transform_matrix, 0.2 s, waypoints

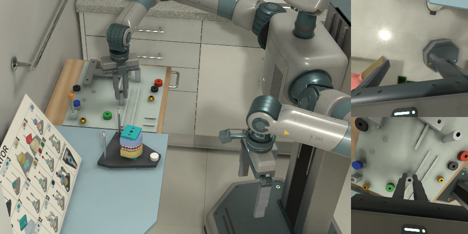R 608 -238 33, 0 0 -100, -100 -7 0, 20. L 355 487 254, 0 0 -100, 0 -100 0, 128. Base. Camera 757 1380 1319, -16 -74 -65, -98 19 3
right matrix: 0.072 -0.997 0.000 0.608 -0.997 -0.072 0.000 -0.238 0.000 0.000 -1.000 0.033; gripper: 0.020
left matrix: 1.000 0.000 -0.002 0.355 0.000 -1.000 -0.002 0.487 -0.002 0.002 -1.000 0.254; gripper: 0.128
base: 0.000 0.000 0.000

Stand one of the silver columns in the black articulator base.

right matrix: 0.072 -0.997 -0.002 0.608 -0.997 -0.072 0.000 -0.237 0.000 0.002 -1.000 0.037; gripper: 0.000
left matrix: 1.000 0.000 -0.001 0.355 0.000 -1.000 -0.001 0.486 -0.001 0.001 -1.000 0.254
